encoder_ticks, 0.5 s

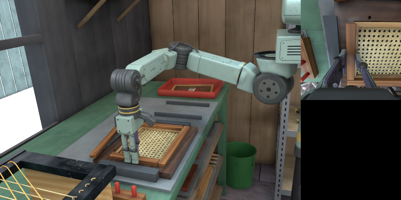R joints 14 104 -89 102 -76 88 -92, 620 305 54, 0 0 -100, 0 -100 0, 23. Torso joints 595. Base. Camera 233 997 505, 39 -86 -32, -92 -39 -8
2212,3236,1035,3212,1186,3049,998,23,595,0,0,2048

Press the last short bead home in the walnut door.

2212,3237,1033,3214,1186,3049,999,0,593,0,0,2048
